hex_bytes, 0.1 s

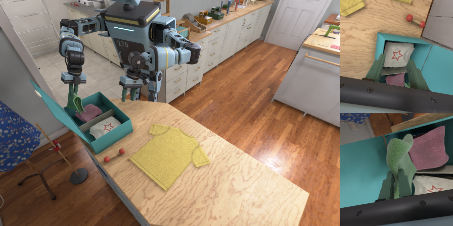R -548 596 760, -30 91 -29, 65 42 63, 10. L -219 571 687, -30 91 -30, -66 -42 -62, 45. Base. Camera 818, 0 70 71, 100 0 0

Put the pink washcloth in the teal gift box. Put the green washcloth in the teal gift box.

7F5822844800800800EEA800800800800800800962800800800
